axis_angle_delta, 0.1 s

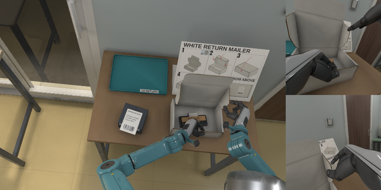R 546 -104 1010, 72 39 -58, 59 -77 22, 11, tips 15 29 124, 16 66 125, 6 44 73. L 462 -24 871, 3 -77 -64, -100 -4 0, 0, tips 16 -39 124, 17 -50 124, 6 -44 63. Base. Camera 45 277 1997, 45 0 -89, 12 -99 6

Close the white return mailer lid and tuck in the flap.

right position: 0.5 0.4 2.1; rotation: -0.90 -0.11 0.43 9.4; gripper: 1.7; thumb: 0.0 -0.5 0.1; index: -0.1 0.3 0.1; middle: 0.0 0.0 0.1
left position: 0.0 0.0 -0.2; rotation: 0.97 0.24 -0.09 0.2; thumb: 0.3 -3.0 -1.5; index: 0.5 2.5 -1.5; middle: 0.0 0.0 0.0
base: 0.0 0.0 0.0
